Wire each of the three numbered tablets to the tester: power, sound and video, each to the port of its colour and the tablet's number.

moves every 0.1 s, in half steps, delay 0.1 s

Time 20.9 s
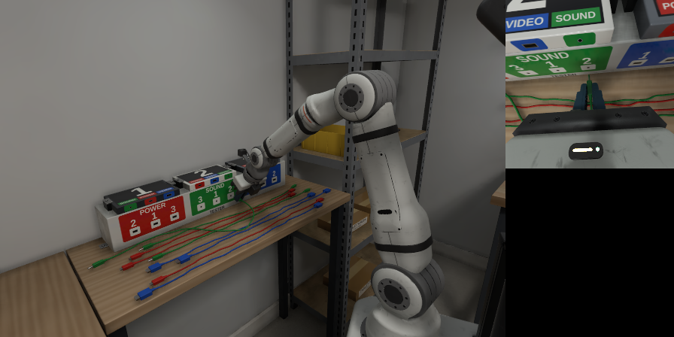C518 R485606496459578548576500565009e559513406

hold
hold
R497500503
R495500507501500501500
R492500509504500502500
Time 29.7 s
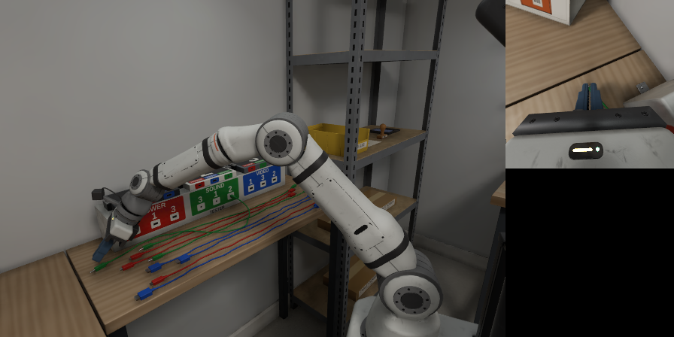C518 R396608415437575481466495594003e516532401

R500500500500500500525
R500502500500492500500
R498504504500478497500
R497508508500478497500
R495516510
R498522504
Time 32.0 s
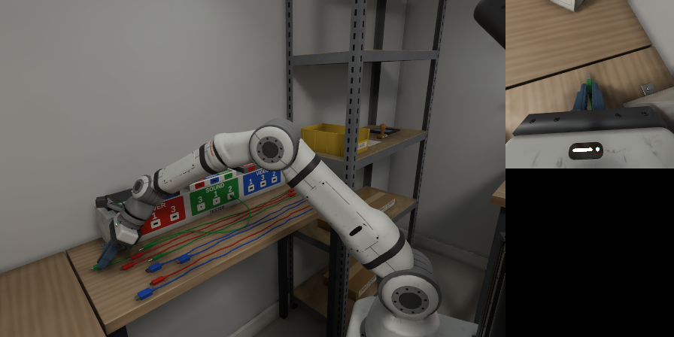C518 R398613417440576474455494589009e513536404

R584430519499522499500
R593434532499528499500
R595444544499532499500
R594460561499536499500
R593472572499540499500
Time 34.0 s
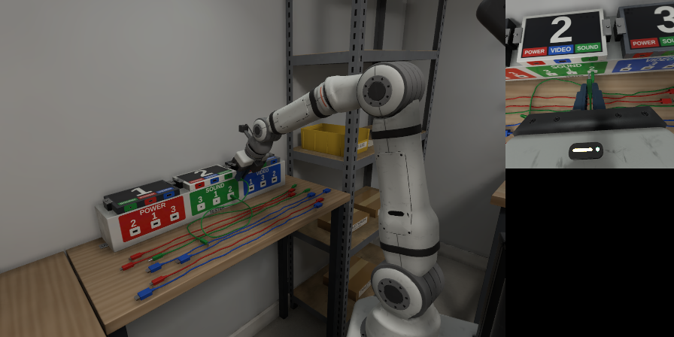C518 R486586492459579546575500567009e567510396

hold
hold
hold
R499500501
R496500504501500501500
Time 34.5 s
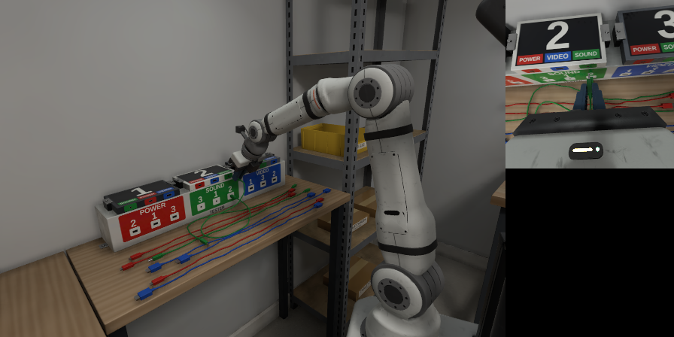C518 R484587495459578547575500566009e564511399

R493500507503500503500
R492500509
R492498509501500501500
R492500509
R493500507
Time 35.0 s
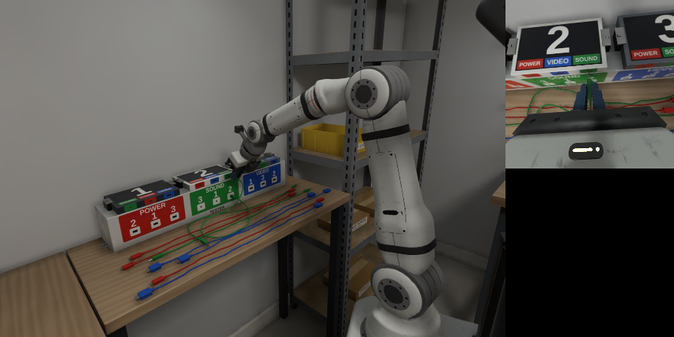C518 R483587497458577548575500566009e563511401

R494500508
R494498508
hold
R499500501
hold
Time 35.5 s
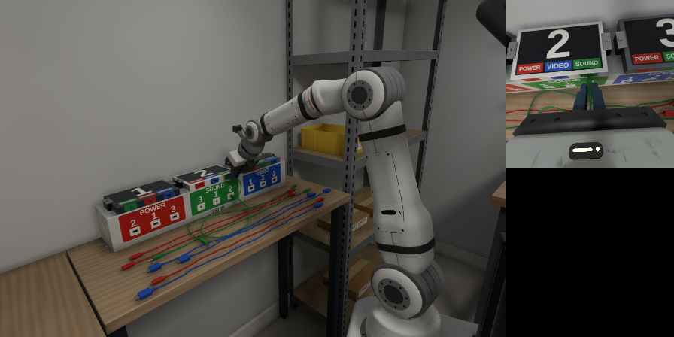C518 R481587499458577548575500566009e561512403

hold
R499500501
R496500504
R492500509
R491502511
R491502511
R489502512
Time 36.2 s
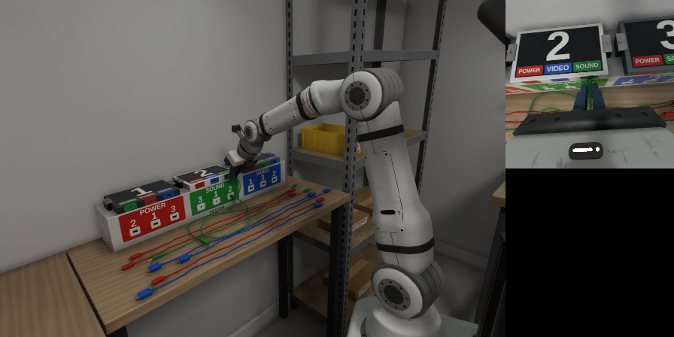C518 R480587500458577548575500566009e561512404

R488502513
R489502512
hold
hold
R495502507504500502500
R499500501
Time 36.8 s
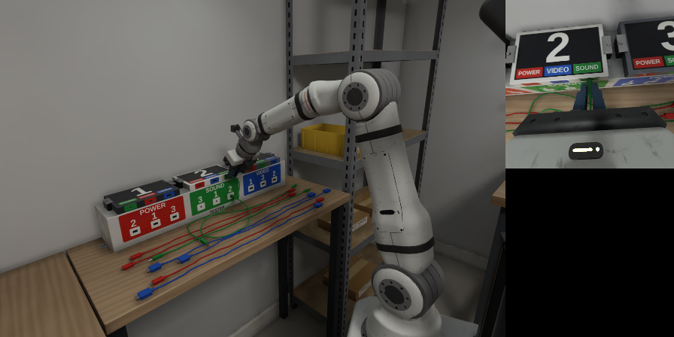C518 R480587500459578547575500566009e560513405

R500498500
hold
hold
R500498500500500500522
hold
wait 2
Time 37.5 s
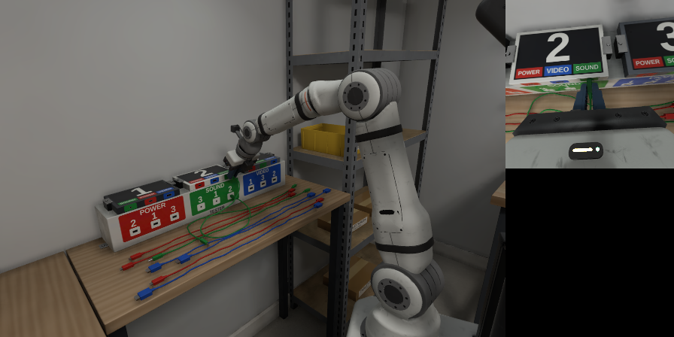C518 R480587500459577548575499566012e560512404

hold
hold
R509494489500498500500
R523482472500492500500
R531472454499480499500
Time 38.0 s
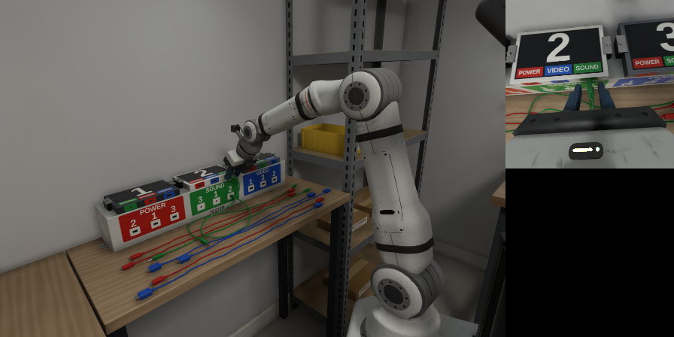C518 R480586500458577548575499566031e561512403

R529472442499462496500
R514476437499450496500
R499482439499448496500
R486488443498446494500
R481492445498446494500
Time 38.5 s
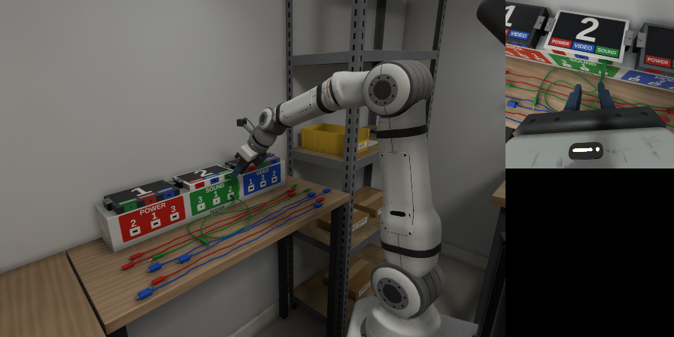C518 R485580484447579531548498588031e569509394

R477494450498446494500
R474498453500446494500
R471500456500448494500
R471500456498448494500
R473500457498448494500
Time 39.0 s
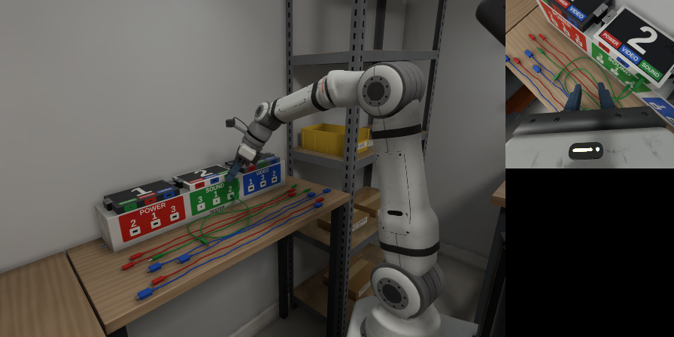C518 R479579471443582502500497600031e567510397

R474500459498448494500
R476500457499448496500
R475500460502448496500
R475500460504448496500
R476502457504448496500
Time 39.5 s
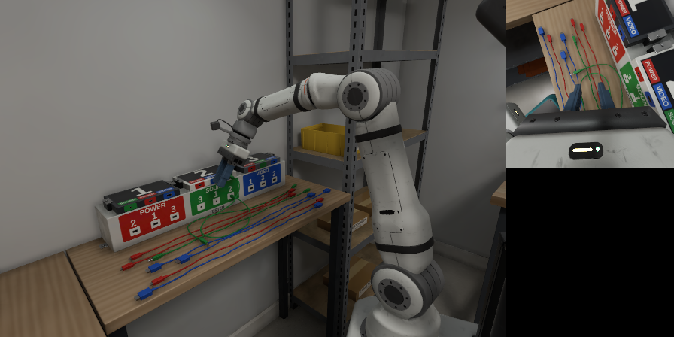C518 R472579459454585476452499588031e559513404

R476504457506448498500
R477506459506448498500
R477510459506448498500
R478516460506448498500
R478526463506448498500
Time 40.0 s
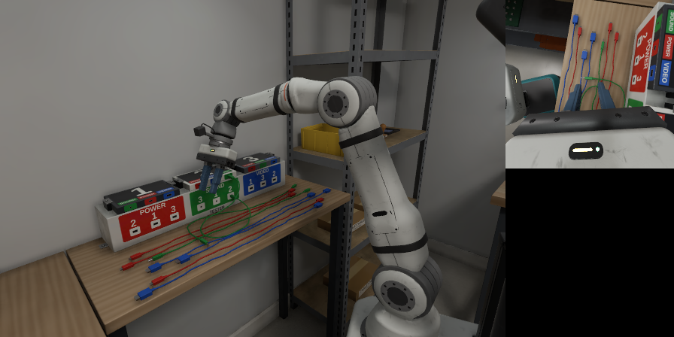C518 R465580448472588462416497554031e549516408

R482536468506448498500
R487546474507448496500
R491552481507448496500
R497564487506450498500
R502576496506452498500
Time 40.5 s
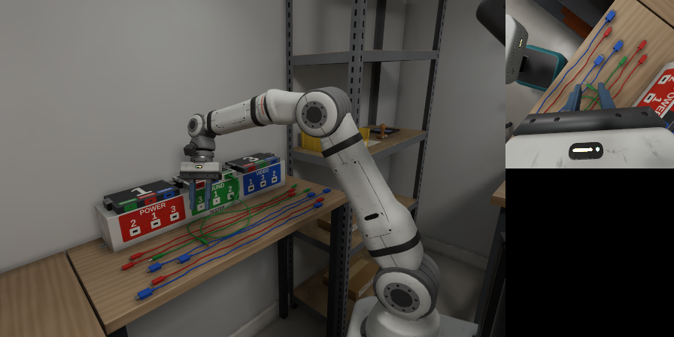C518 R461591440496591460400498506031e538522410

R504576499504464499500
R501568499501484499500
R500548500
R500522500
hold
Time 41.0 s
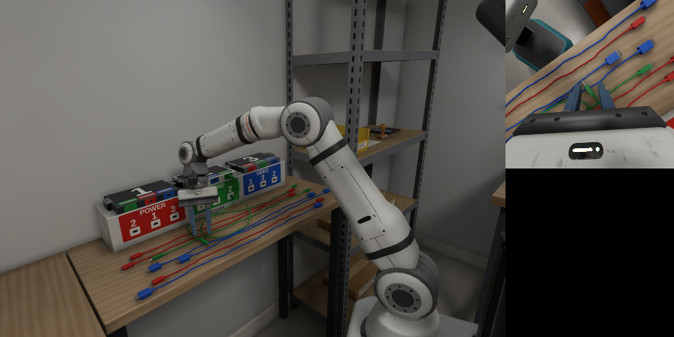C518 R461609439507592463402500480031e530526413

hold
hold
R497508505507494502500
R495516510511488504500
R497522505
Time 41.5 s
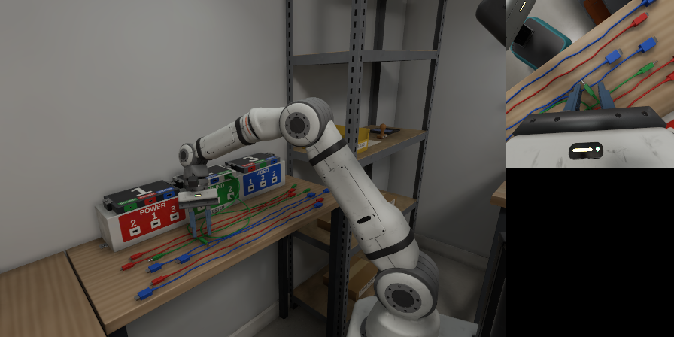C518 R461610440507593465402500479031e530526413

R500524503503498500500
R501518501
R500510500
R500506500
hold
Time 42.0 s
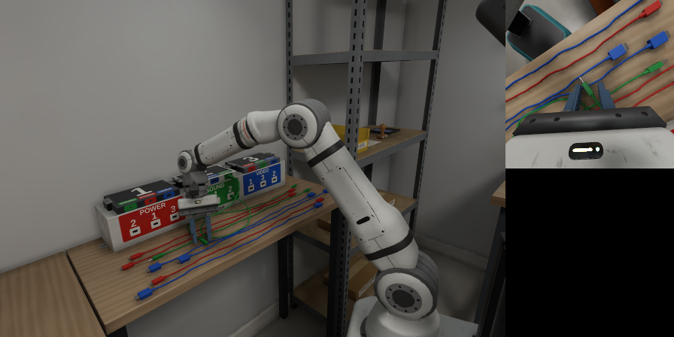C518 R460615441508595468403500476031e529527413

hold
hold
R500498500500500500469
hold
hold
hold
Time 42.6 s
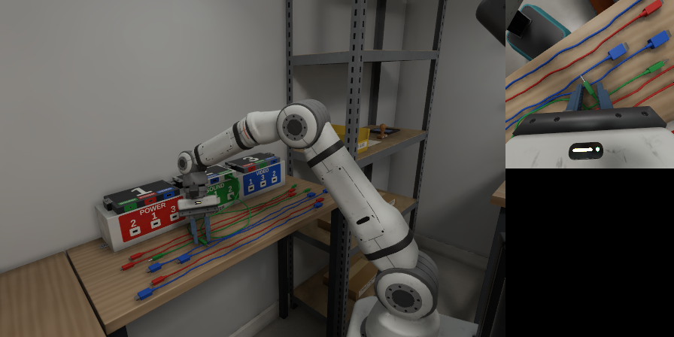C518 R460616441508595468403500476021e529527413

hold
hold
hold
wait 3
R499482499500508500500
R497464497500520500500
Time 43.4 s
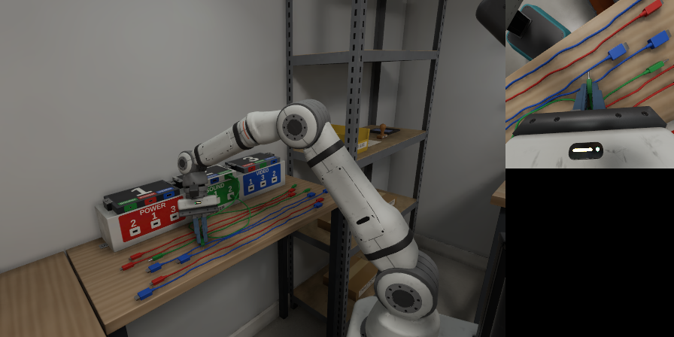C518 R460615441508594468403500476009e529527413

R497460497500534500500
R499466499500546500500
R499470501500552500500
R500472503500554500500
R500474506500554500500
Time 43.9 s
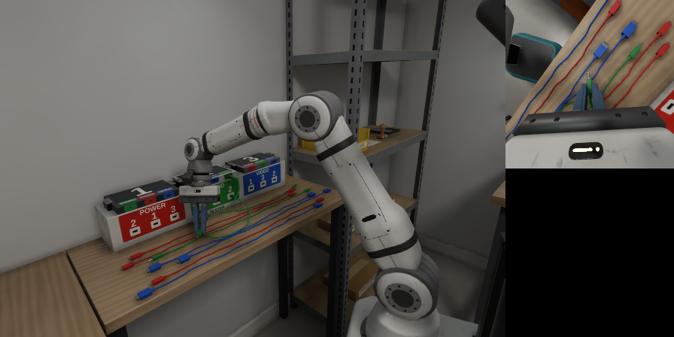C518 R459606440495595468401500515009e535523410

R504476507500552500500
R506480510500552500500
R506484513500554500500
R506486516500554500500
R506488519500552500500
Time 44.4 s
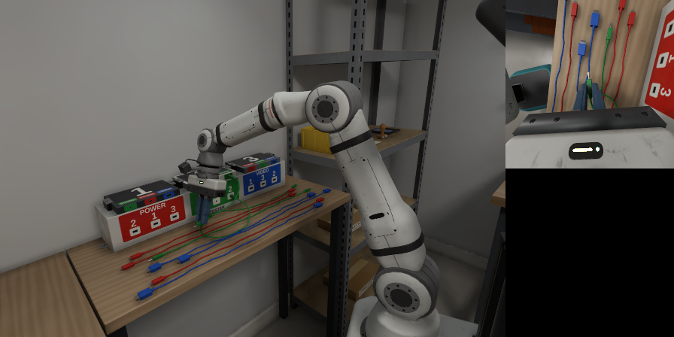C518 R461600443479594474421500561009e544518407

R507492520500552500500
R506494522500554500500
R504494523500554500500
R506496524501552499500
R506496524501552499500
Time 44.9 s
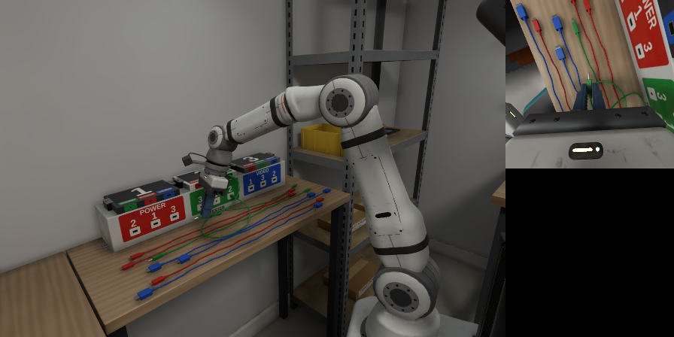C518 R462598449469594487461500592009e550515403

R504496526500554500500
R504498526500554500500
R504498526500552500500
R504498526500552500500
R505500527500554500500
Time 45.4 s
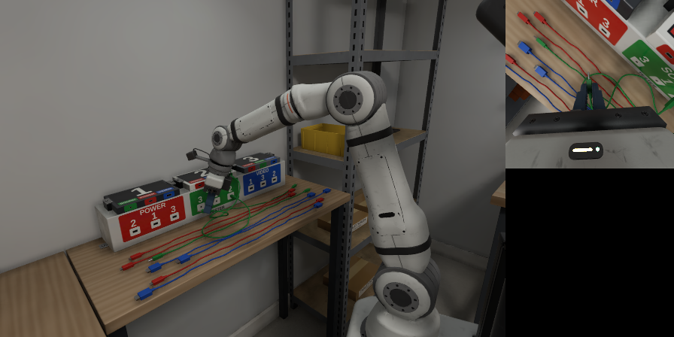C518 R463598456467594503510500600009e553513401

R504500529501554499500
R504502529501554499500
R504504531500554500500
R502508533500552500500
R498516540500548500500
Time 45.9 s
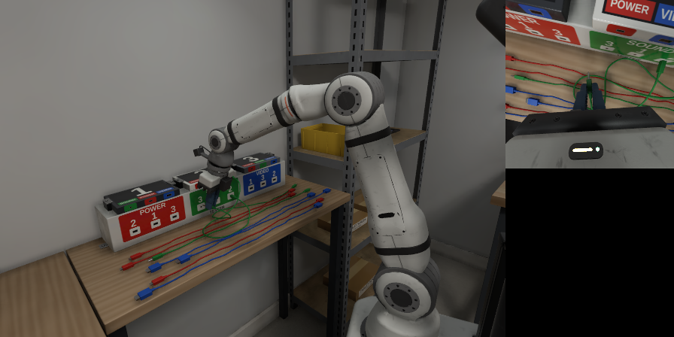C518 R465598464473594519557500582009e552514401

R492526545500542500500
R485536543500524500500
R480538534
R486526518
R494508505501500501500
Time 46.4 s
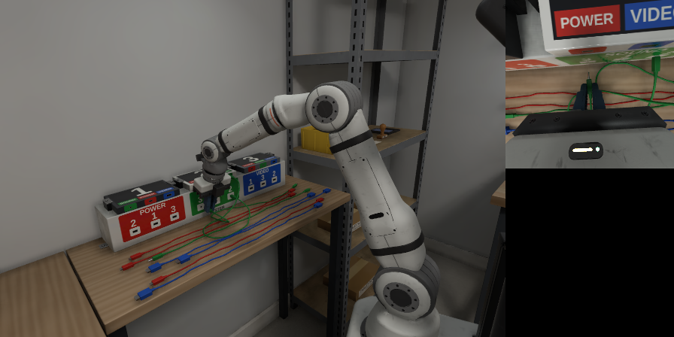C518 R461607475478594525575500566009e544518407

hold
hold
hold
hold
hold
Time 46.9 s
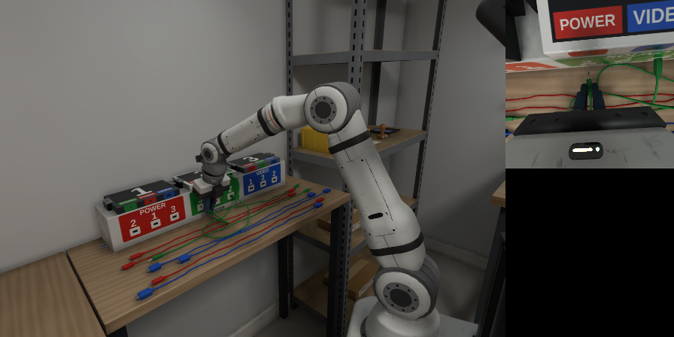C518 R461607475478594525575500566009e543519408

hold
R498500504
R494500508501500501500
R492500509
R492498509503500503500
R492498509
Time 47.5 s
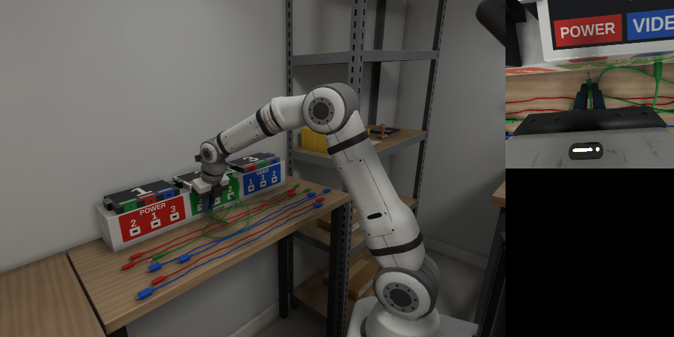C518 R459607476477594526575500566009e542519409

R492500509
R491500508
R493500507
R494498505
hold
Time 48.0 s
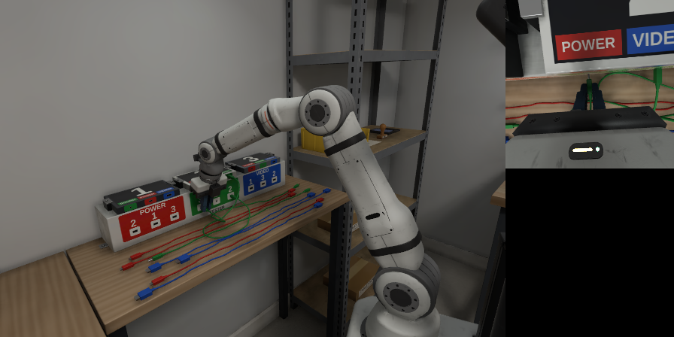C518 R458607478477594527575500566009e541520410

hold
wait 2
R496500504
R493500507
R491500511
R491500511
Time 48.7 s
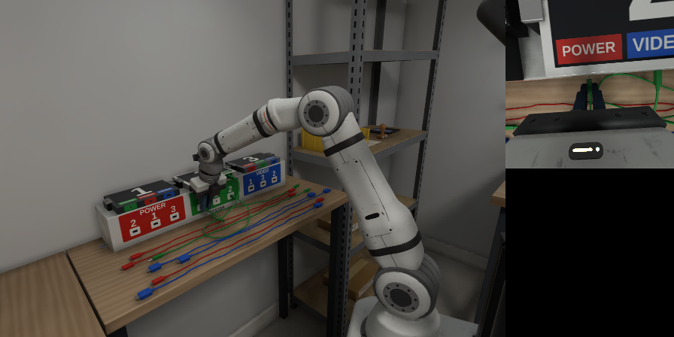C518 R457607479477594527575500566009e540521411

R488502513
R486502515
R488502513
hold
R497502503500500500500
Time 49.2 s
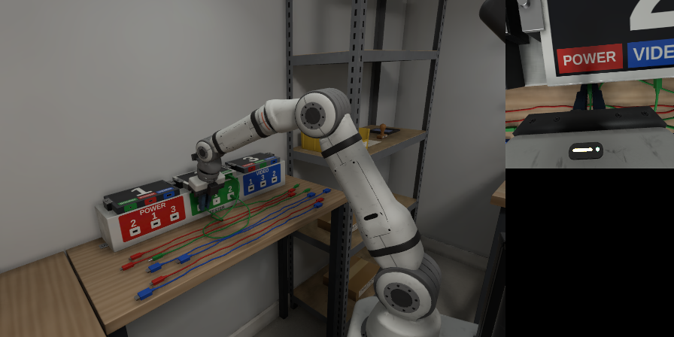C518 R456607480478594526575500566009e538522412

R497502503501500501500
hold
hold
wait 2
R499500501503500503500
R500500500
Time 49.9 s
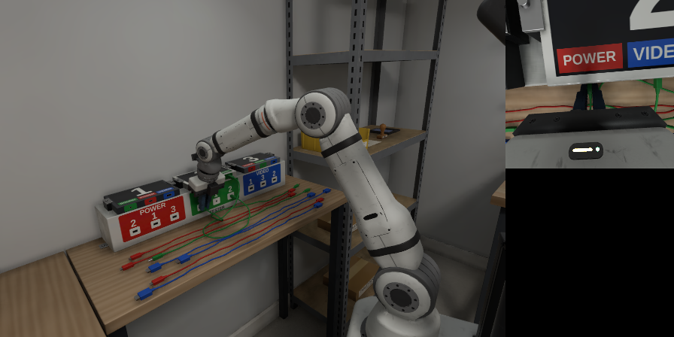C518 R456607480477594526575500566009e539522412

hold
hold
R500498500500500500510
R500498500500500500509
hold
hold
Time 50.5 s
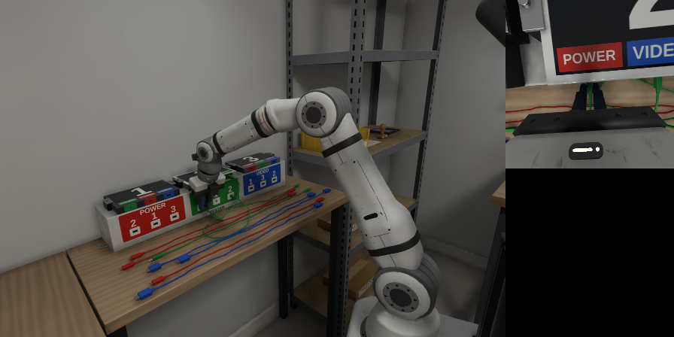C518 R456607480477594527575500566016e539521411

hold
hold
R506486492
R517458480
R530426471501506499500
R542404463503516500500
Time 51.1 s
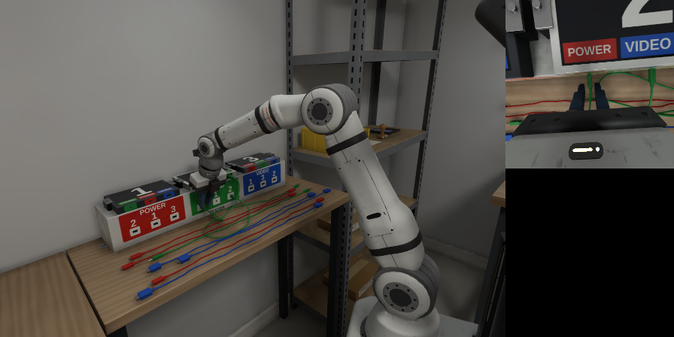C518 R458601477477593527576500565018e542519409

R558402475503524500500
R579412502504530502500
R593440538504534502500
R599470567504538502500
R598490584506540500500
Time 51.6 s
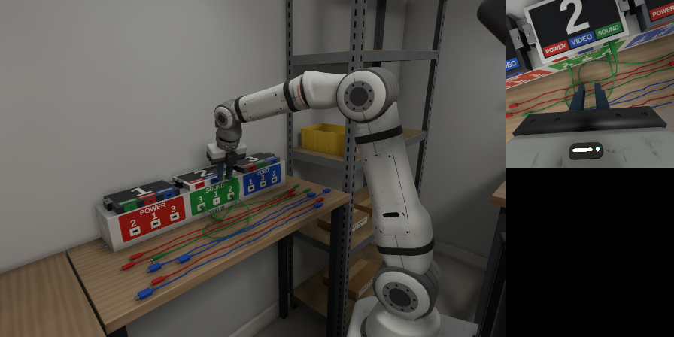C518 R478579478483592536590500543018e557512399

R598498589506542500500
R597500591506544500500
R597500591506546500500
R597500591506546500500
R598500589506546500500
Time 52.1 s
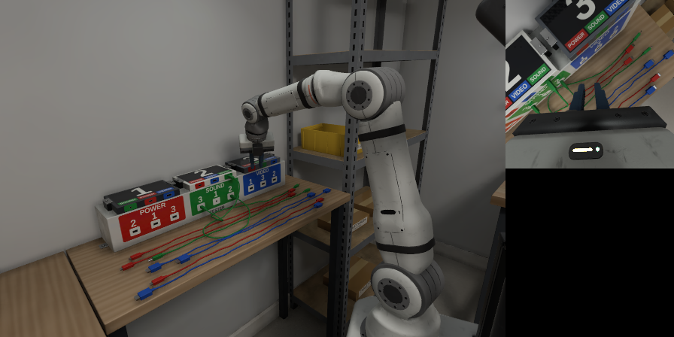C518 R505578502499590543600500504018e562512403

R598500589507546499500
R598502589508544501500
R598504589507542502500
R597504591506542500500
R587524586506540500500
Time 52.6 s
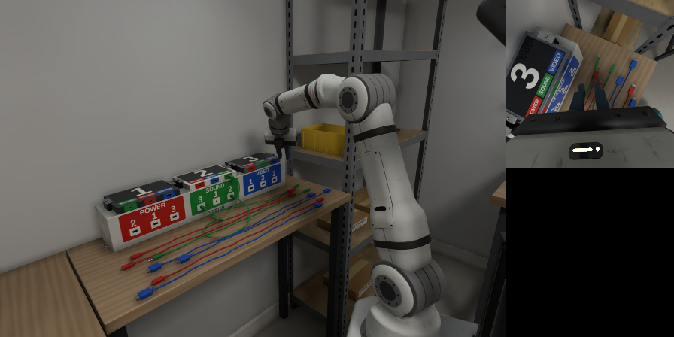C518 R532579526516588545593502463018e562515415

R572556575506536500500
R550588557506530500500
R522612534504526499500
R502610517503520500500
R495586510
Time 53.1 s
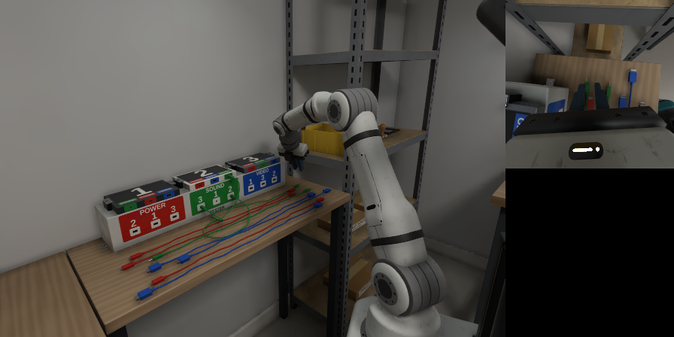C518 R546599542529586541578504437018e560524432

R497552503
R497522500
hold
hold
hold
hold
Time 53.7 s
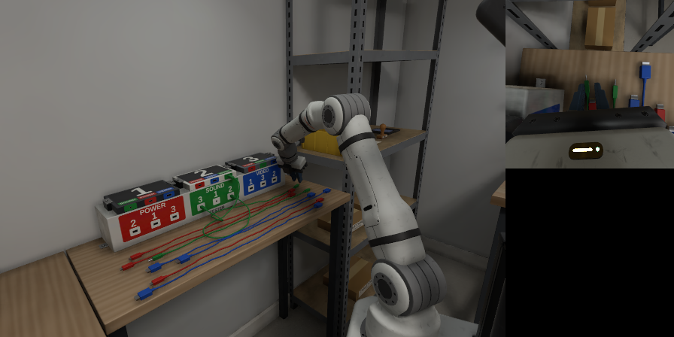C518 R545609542529586541576505436018e558527436

R495510507501498499500
R489522512501496499500
R492528509
R499526501
R500520500
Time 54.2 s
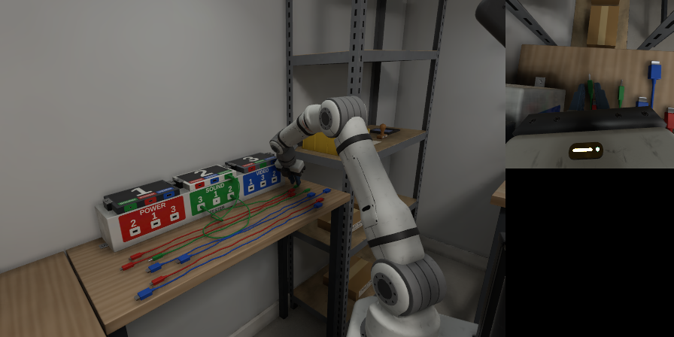C518 R544614544529586542578505437018e557529438

R500514500
R500508500
hold
hold
R500502500500500500482
hold
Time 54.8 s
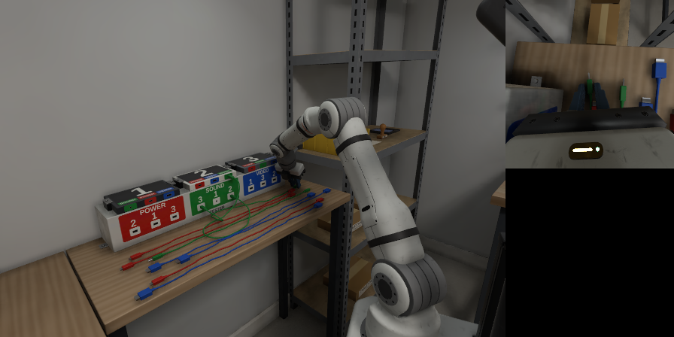C518 R544616544529586543578505437018e557530439

hold
hold
hold
hold
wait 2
R493480480
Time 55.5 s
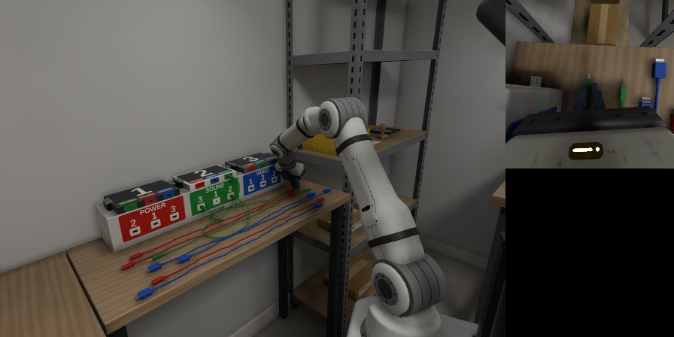C518 R544616544529586543578505437009e557530439

R487460461500496500500
R483446451500478500500
R483450454499458499500
R483454459499450499500
R481458463500450497500
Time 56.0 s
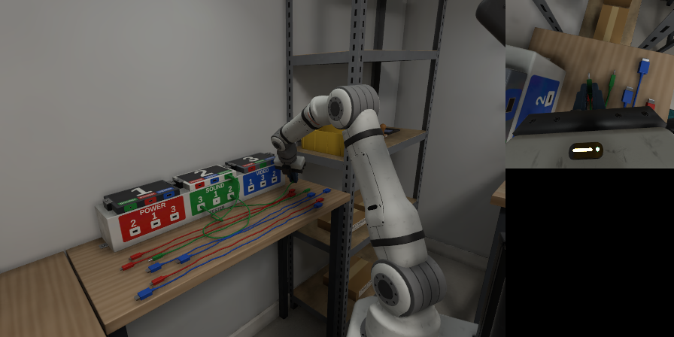C518 R540605534520585548589504455009e560522428

R482464468500450497500
R481466469499450499500
R480466472500450500500
R478466472500448500500
R476468470499448499500
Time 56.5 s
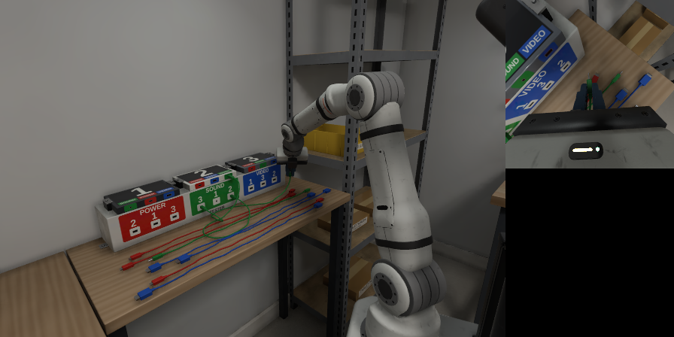C518 R534596525497585553600503501009e566514414

R475468472500448497500
R472468474500448497500
R464468478499450499500
R452474491499450499500
R446484508500450497500
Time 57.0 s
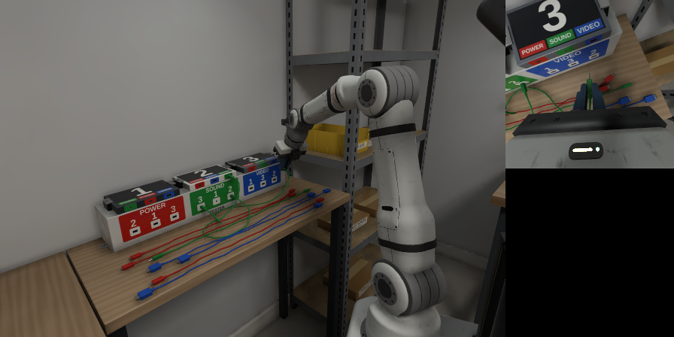C518 R526587518475586546588501547009e570512407

R452500524501464499500
R463510530500480500500
R479508521
hold
hold
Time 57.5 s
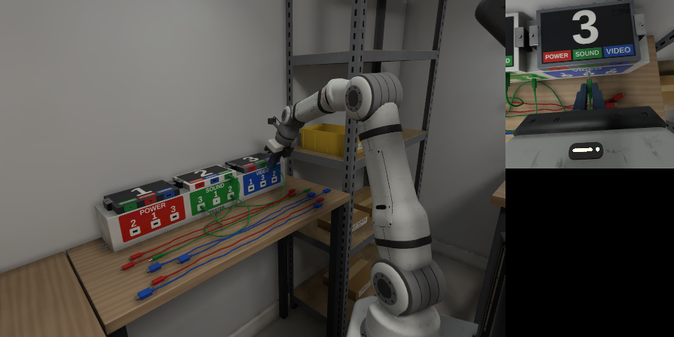C518 R516587524467586539575500566009e567515416

hold
hold
R498500504501500501500
R494500508504500502500
R492500509
R492500509501500501500
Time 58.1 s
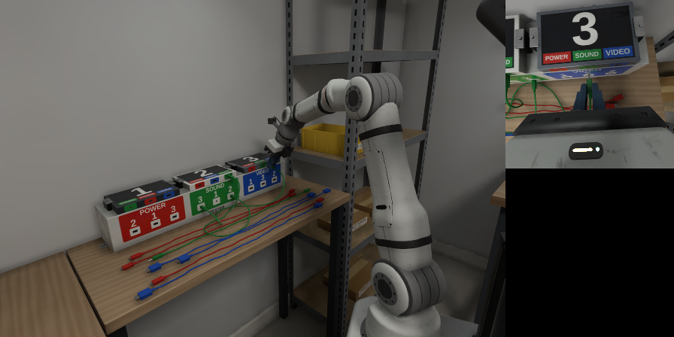C518 R516587524466585540575499566009e566515416

R492500509
R494500508
R495500507
R495500507
R492498509
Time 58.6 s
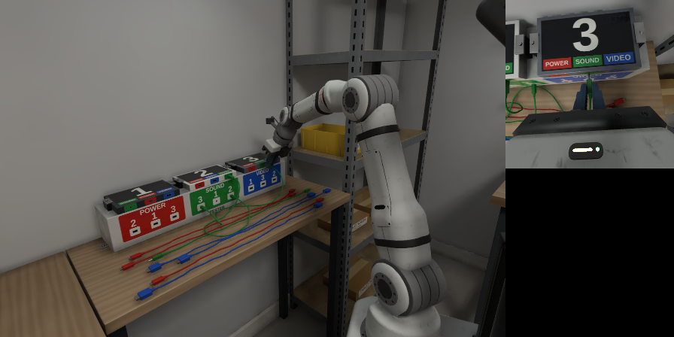C518 R514587526465585540575500566009e565516418

R492498509
R491500511
R491500511
R489500512
R489500515
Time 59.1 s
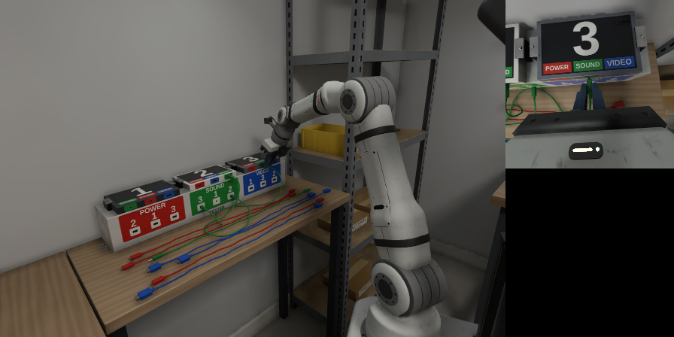C518 R513587528466585540575500566009e564517420

hold
hold
R497500505504500502500
R499498501
R500498500
